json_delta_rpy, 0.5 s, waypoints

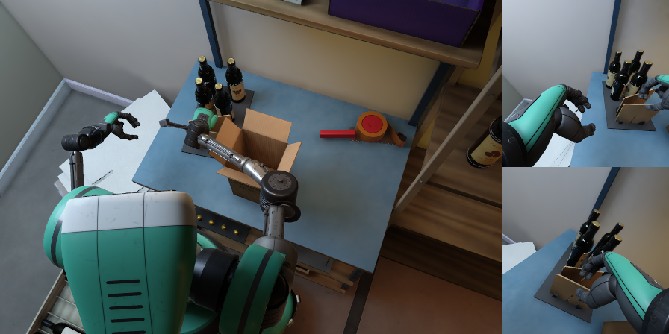R 494 210 181, 2 22 -98, 99 12 5, 25, tips 16 28 123, 23 67 125, 6 68 125, -10 40 66, -21 39 60. L 387 389 242, 25 -50 -83, -89 -46 0, 31, tips 15 -24 124, 24 -69 126, 6 -70 125, -10 -40 66, -21 -39 60. Base. Camera -61 -300 1448, 34 21 -92, 36 -93 -8

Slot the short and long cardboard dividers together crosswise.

{"right": {"position": {"x": 0.0, "y": -0.6, "z": -32.4}, "rotation": {"roll": 0.0, "pitch": -0.1, "yaw": -0.2}, "grip": 0.17, "thumb": {"thumb_x": 0.0, "thumb_y": 6.3, "thumb_z": -0.1}, "index": {"index_x": -0.1, "index_y": -4.6, "index_z": -0.3}, "middle": {"middle_x": 0.0, "middle_y": -4.4, "middle_z": -0.3}, "ring": {"ring_x": 0.3, "ring_y": -0.1, "ring_z": -0.2}, "little": {"little_x": 0.8, "little_y": 0.0, "little_z": -0.6}}, "left": {"position": {"x": -0.2, "y": -0.1, "z": -0.6}, "thumb": {"thumb_x": 0.0, "thumb_y": -0.4, "thumb_z": 0.0}, "index": {"index_x": 0.0, "index_y": 0.9, "index_z": -0.5}, "middle": {"middle_x": 0.0, "middle_y": 0.5, "middle_z": -0.5}, "ring": {"ring_x": -0.1, "ring_y": -0.1, "ring_z": -0.3}, "little": {"little_x": -0.3, "little_y": 0.2, "little_z": 0.6}}, "base": {"forward": -0.1, "left": -0.1, "turn_left": 0.0}}
